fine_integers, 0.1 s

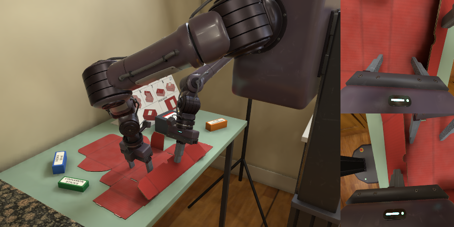R 372 -39 44, -1 33 -94, 100 1 -1, 0. L 466 60 17, 0 -26 -97, -100 -1 0, 80. Base. Camera -168 759 632, 54 -75 -39, -81 -59 1
37186,-3912,4368,-20233,-20438,-3365,0,46579,5977,1678,20941,-20738,2745,8000,0,0,0

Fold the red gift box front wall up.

37604,-4099,3732,-20378,-20443,-3361,33,46377,6024,527,20845,-20814,2698,8000,8,1,0
